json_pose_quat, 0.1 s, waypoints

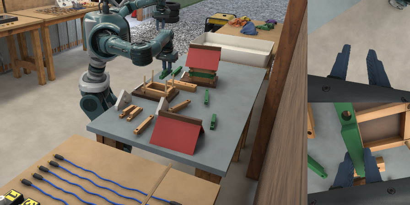R 368 -180 178, 9 17 -98, -87 50 1, 17. L 364 370 282, 0 2 -100, -95 -30 -1, 28. Base. Camera 200 -1610 736, 6 88 -47, 100 -5 4
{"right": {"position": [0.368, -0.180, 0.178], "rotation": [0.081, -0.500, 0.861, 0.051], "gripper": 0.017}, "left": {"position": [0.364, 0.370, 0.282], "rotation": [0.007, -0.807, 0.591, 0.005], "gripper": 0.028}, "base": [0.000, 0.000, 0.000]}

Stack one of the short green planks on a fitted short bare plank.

{"right": {"position": [0.393, -0.145, 0.174], "rotation": [0.092, -0.498, 0.860, 0.054], "gripper": 0.000}, "left": {"rotation": [0.000, -0.804, 0.594, 0.003]}}
